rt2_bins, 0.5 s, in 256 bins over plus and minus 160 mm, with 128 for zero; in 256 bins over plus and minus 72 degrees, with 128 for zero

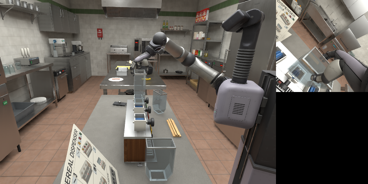R 524 86 386, 0 1 -100, 92 40 0, 52, tips 12 8 105, 20 72 105, 6 72 105, -8 36 47. Base. Camera 241 835 563, 34 -88 -33, -93 -37 2

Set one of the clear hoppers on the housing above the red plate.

0 127 129 126 128 126 128 138 128 128 128 128 128 128 128 128 128 128 128 128 128 128 128
